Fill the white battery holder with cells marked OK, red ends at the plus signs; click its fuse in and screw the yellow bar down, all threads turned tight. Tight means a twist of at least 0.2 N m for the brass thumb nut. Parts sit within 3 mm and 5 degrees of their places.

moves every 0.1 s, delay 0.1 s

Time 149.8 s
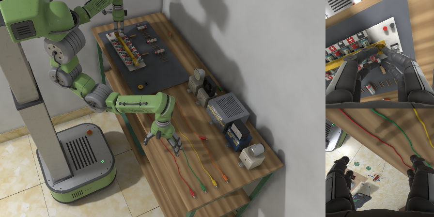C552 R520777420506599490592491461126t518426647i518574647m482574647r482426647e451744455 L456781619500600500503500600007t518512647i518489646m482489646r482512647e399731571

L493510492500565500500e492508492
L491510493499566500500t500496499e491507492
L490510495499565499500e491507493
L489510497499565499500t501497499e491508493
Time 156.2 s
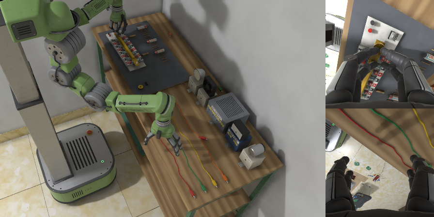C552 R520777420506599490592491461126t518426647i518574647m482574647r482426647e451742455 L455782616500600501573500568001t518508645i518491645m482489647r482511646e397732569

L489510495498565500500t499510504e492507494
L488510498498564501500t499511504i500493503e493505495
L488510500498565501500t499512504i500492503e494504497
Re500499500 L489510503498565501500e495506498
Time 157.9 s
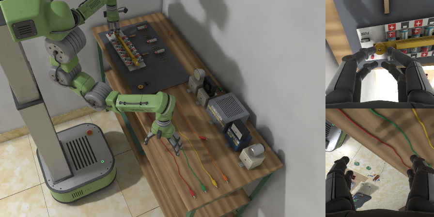C552 R521777420506599490592491461126t518426647i518574647m482574647r482426647e451742455 L448781617500600500540500408025t519523650i518482649m482489647r482511646e392733566

L505500494500438500500i500507498
L507500496500437500500i500508497
L509500498499436500500
L509500500500437500500
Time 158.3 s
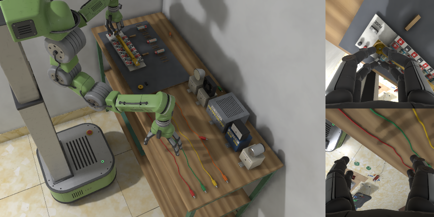C552 R520777420506599490592491461126t518426647i518574647m482574647r482426647e451742455 L451781615499600500596501471011t519512647i518486648m482489647r482511646e394737567

L508500502500437500500e508506506
L507500504500437500500e507502506
L506499506500437499500e507499507
L504499508500437500500e507500507
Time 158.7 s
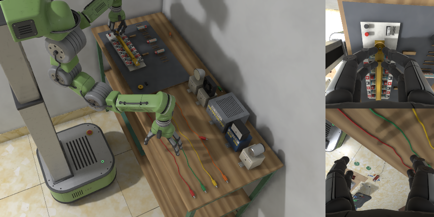C552 R521777420506599490592491461126t518426647i518574647m482574647r482426647e451742455 L455781615499600500582501557008t519512647i518488647m482489647r482511646e397740569

Re501500500 L503499509500437500500e506502507
L500501509500437500500e505501506
L499500510500437500500
L496500509500437500500e502501505
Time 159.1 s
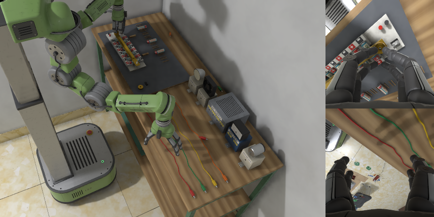C552 R520777420506599490592491461126t518426647i518574647m482574647r482426647e451742455 L457781619500600499506501600008t519512647i518488647m482489647r482511646e400740572

L495499508500437500500e500500503
L493499507500437500500e498499501
L491500506501437500500e497501501
L490500504501437500500e496501499
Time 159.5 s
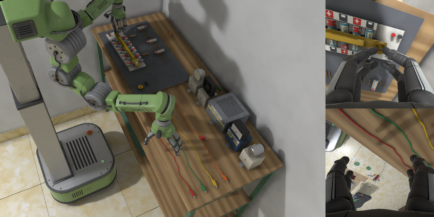C552 R520777420506599490592491461126t518426647i518574647m482574647r482426647e451742455 L455781622500600499426501568008t519512647i518488647m482489647r482511646e400740573

L490500501500437500500e495501498
L489499499500437500500e494501497
L489500498500436500500e494501495
L491500496500437500500e494501494
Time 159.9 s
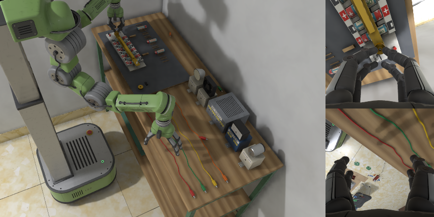C552 R520777420506599490592491461126t518426647i518574647m482574647r482426647e451742455 L451781623500600500401500485008t519512647i518488647m482489647r482511646e398741572

L492500494500437499500e494501494
Re501503499 L494501492500437500500e495502494
L495503492500441500500
L497506494500462500500
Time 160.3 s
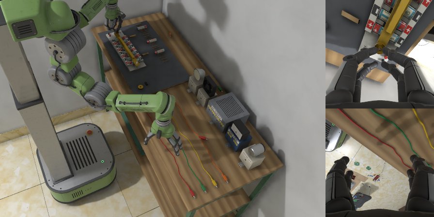C552 R520777420506599490592491461126t518426647i518574647m482574647r482426647e451742455 L448781621500600500450500413008t519512647i518488647m482489647r482511646e395741570

L498510498500489500500
L499510503500522500500
L501510507499548501500
L503509508499562502500t499499500i500499502
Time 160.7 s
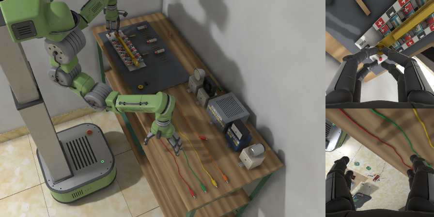C552 R520777420506599490592491461126t518426647i518574647m482574647r482426647e451742455 L448782620501600501478502403007t519512647i518489645m482489647r482511646e395744569

L505509507500565502500
L507509506500565502500
Re500501500 L507510504500565501500e504489502
L508510502500565501500i500498503
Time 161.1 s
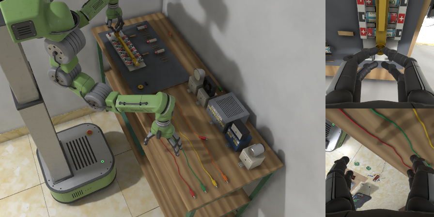C552 R520777420506599490592491461126t518426647i518574647m482574647r482426647e451743455 L451782623501600500408501461007t519512647i518490645m482489647r482511646e397739571

L508510500501564501500i500497503
L507510497501564501500
L506510496501565500500t499497499i500496503
L505510494500565500500i500495503
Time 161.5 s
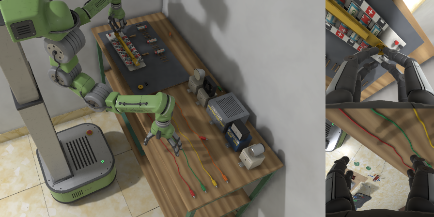C552 R520777420506599490592491461126t518426647i518574647m482574647r482426647e451743455 L454782622501600500412501548007t519513647i518491646m482489647r482511646e399734572

L504510493501565500500t499496499
L503510492501564500500i500495504e497502494
L501510491500565500500i500494504e496506494
L499510491500565500500t499496499e495506493
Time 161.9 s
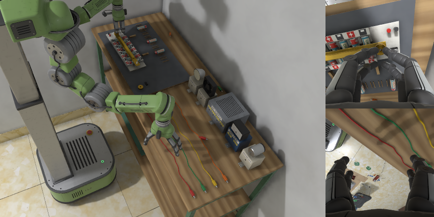C552 R520777420506599490592491461126t518426647i518574647m482574647r482426647e451743455 L456782619500600500483500598007t518513647i518490645m482489647r482511646e399731571

L497510491500565500500e493506492
L495510492499565499500t499496499i500493504e492508492
L493510493499565499500e492508493
L491510494499565500500e491508493
